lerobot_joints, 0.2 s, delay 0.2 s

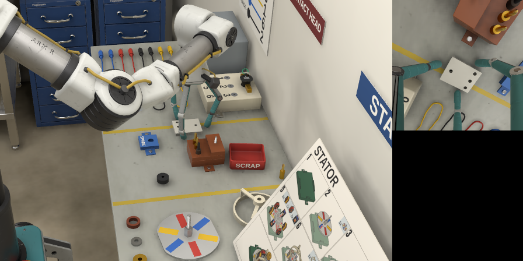R joints 49 20 -56 74 -131 93 46, 555 -48 12, 0 0 -100, -100 9 0, 78, tips 0 -43 200, 41 23 200, -40 23 200. Torso joints 448. Base. Camera 165 -1340 1018, 24 76 -60, 96 -27 4
{"j1.pos": 48.9, "j2.pos": 20.3, "j3.pos": -55.8, "j4.pos": 74.4, "j5.pos": -131.5, "j6.pos": 93.3, "j7.pos": 45.8, "grip.pos": 45, "thumb_x.pos": 0.0, "thumb_y.pos": -43.4, "thumb_z.pos": 199.9, "index_x.pos": 40.5, "index_y.pos": 23.0, "index_z.pos": 199.6, "middle_x.pos": -40.4, "middle_y.pos": 22.9, "middle_z.pos": 199.6, "t1.pos": 447.6, "forward.pos": 0.0, "left.pos": 0.0, "turn_left.pos": 0.0}

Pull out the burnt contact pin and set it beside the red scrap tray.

{"j1.pos": 51.6, "j2.pos": 22.3, "j3.pos": -55.4, "j4.pos": 78.8, "j5.pos": -128.7, "j6.pos": 97.4, "j7.pos": 44.1, "grip.pos": 23, "thumb_x.pos": 0.0, "thumb_y.pos": -22.4, "thumb_z.pos": 199.9, "index_x.pos": 22.8, "index_y.pos": 13.5, "index_z.pos": 199.7, "middle_x.pos": -23.2, "middle_y.pos": 13.4, "middle_z.pos": 199.6, "t1.pos": 447.6, "forward.pos": 0.0, "left.pos": 0.0, "turn_left.pos": 0.0}
